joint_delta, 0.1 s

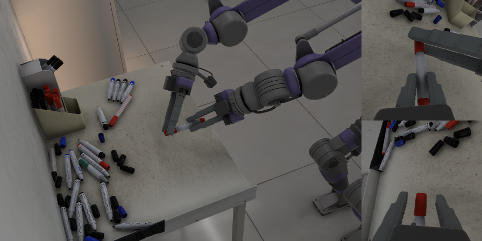R joints 1 41 95 43 50 -10, 729 -73 81, 54 50 -68, 0 -81 -59, 40. L joints -14 29 109 27 31 10, 662 -63 82, 67 -43 -60, 0 -81 59, 15. Torso joints 166. Camera 943 666 876, -23 -67 -71, -92 38 -6

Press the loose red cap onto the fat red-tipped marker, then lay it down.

R504485502503502496500 L500499500500500500485
